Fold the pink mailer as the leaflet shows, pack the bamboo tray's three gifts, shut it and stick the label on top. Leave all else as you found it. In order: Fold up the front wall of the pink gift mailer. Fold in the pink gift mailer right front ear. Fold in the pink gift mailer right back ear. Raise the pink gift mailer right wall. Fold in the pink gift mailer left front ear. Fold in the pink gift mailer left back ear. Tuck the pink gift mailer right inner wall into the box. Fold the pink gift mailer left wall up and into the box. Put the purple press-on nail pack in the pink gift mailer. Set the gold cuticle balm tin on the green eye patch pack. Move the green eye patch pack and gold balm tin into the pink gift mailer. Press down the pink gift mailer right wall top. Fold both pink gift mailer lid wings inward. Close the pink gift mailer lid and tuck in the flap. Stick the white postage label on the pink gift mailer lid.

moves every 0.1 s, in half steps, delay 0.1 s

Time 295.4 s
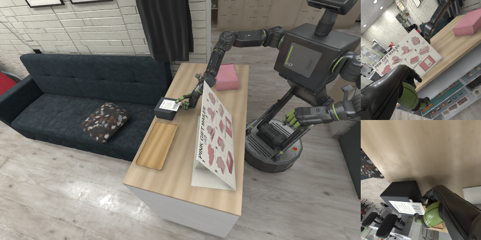C549 R471668427405504469505600499011t515528625i515566625m506543575r490540566l478539560e550617502 L595643356480598508591522466028t515483625i515423625m506457574r490459566l479461560e696628338

Rt500505500i500495500
Rt499506500i500495500
Rt500505500i501495500
Rt500506500i501494500
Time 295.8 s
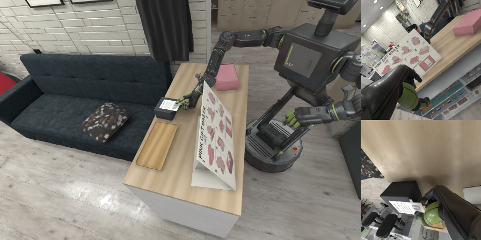C549 R471668427405504469505600499002t515534625i516560626m506543575r490540566l478539560e550617502 L595643356480598508591522466028t515483625i515423625m506457574r490459566l479461560e696628338

Rt500506500i501494500
Rt500506500i500494500
Rt500505499i500496499m500500499
Rt501510496i502491496m500500498r500500498l501500498
